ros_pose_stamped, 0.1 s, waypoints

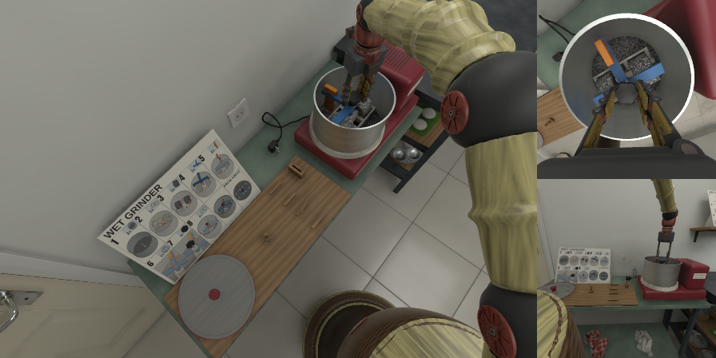R 669 -427 238, 0 0 -100, -29 -96 0, 41. Base. Camera 345 84 951, 36 -18 -91, -63 -77 -10
pose: {position: {x: 0.6695, y: -0.4270, z: 0.2379}, orientation: {x: -0.989, y: 0.147, z: 0.001, w: 0.002}}
gripper: {position: 0.0412}
base: {forward: 0.0000, left: 0.0000, turn_left: 0.000}

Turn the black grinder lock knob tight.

pose: {position: {x: 0.6707, y: -0.4256, z: 0.2379}, orientation: {x: -0.994, y: 0.112, z: -0.003, w: 0.004}}
gripper: {position: 0.0514}
base: {forward: 0.0006, left: 0.0010, turn_left: 0.000}
